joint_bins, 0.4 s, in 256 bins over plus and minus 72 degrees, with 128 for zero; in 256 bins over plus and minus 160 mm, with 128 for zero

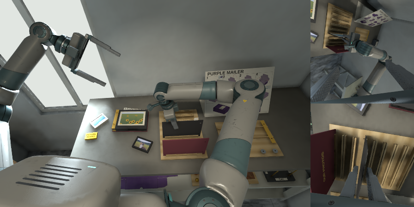R joints 95 42 -104 113 88 -93 -15, 542 -271 136, -6 -25 -97, 99 -10 -4, 23. L joints 97 29 -64 81 134 -81 -105, 597 -2 513, -25 -80 -55, 35 -60 72, 126. Torso joints 736. Base. Camera 19 -142 907, 67 -3 -74, -12 -99 -6

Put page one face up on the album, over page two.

128 128 128 128 128 128 128 0 128 128 128 128 128 128 128 251 128 128 128 128
